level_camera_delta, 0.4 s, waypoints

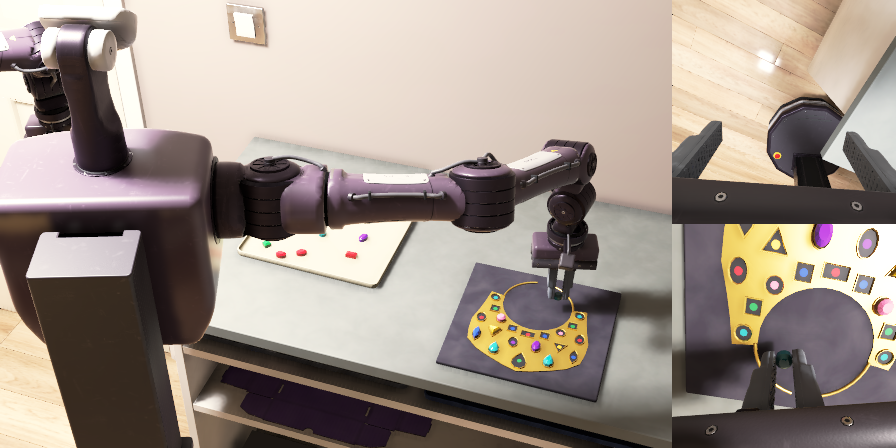R 362 1266 1363, 0 100 0, -100 0 9, 14. L -542 1120 1566, 0 100 0, 100 0 0, 110. Base. Camera 1320, -2 63 78, 100 3 0

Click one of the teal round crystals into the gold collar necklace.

R537512480500500499486 L500500500500500500500 B500500500
